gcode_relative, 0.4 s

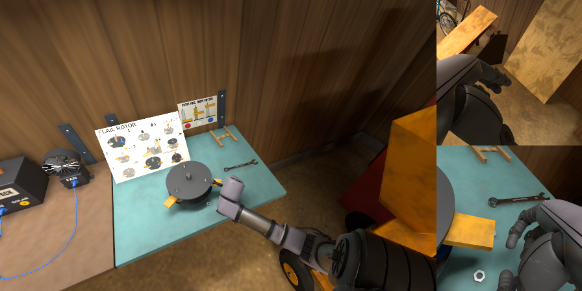R 418 -487 85, 24 9 -97, 9 -99 -7, 16, tips 15 25 109, 23 68 110, 5 44 75, -11 40 66, -27 38 59. L 538 460 522, 71 41 -57, 50 -87 0, 96, tips 15 12 123, 26 -105 124, 5 -106 125, -16 -106 122, -40 -102 103. Base. Head -58 45. Camera 203 -69 854, 37 -60 -71, -85 -53 0

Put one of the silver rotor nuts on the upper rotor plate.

T1 G91 G1 X12.2 Y4.2 Z-50.1 A0.0 B0.0 C0.0 S15.9
